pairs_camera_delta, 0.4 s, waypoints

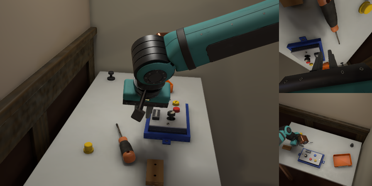R 9 54 814, -8 55 83, -100 -8 -4, 17. Camera 470, 3 -91 -42

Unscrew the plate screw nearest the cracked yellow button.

position x=+58 y=-43 z=+100 rotation rx=-20.7 ry=+15.3 rz=+10.4
